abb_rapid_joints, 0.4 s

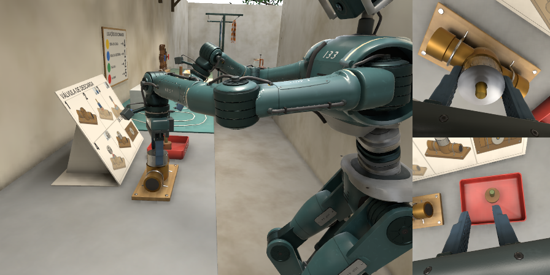R joints 71 36 -59 103 -124 92 46, 554 -141 978, 48 9 -87, 18 -98 0, 33. L joints 82 20 -83 67 80 -91 -108, 566 111 881, 0 1 -100, 43 -90 -1, 57. Torso joints 354. Base. Camera 332 897 1203, 11 -95 -31, -99 -13 3
T_ROB_R: MoveAbsJ [70.9,35.6,-59.5,102.9,-123.8,91.8,46.3], vmax, fine, tool0;
T_ROB_R: g_MoveTo 32.9;
T_ROB_L: MoveAbsJ [81.5,19.6,-82.9,67.0,80.5,-91.0,-107.7], vmax, fine, tool0;
T_ROB_L: g_MoveTo 57.1;
Set_torso [354.2];
Set_base [0.0,0.0,0.0];

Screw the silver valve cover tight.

T_ROB_R: MoveAbsJ [70.8,35.6,-59.4,102.9,-123.8,91.7,46.3], vmax, fine, tool0;
T_ROB_L: MoveAbsJ [81.6,19.3,-82.8,66.7,80.5,-91.0,-110.6], vmax, fine, tool0;
T_ROB_L: g_MoveTo 47.4;
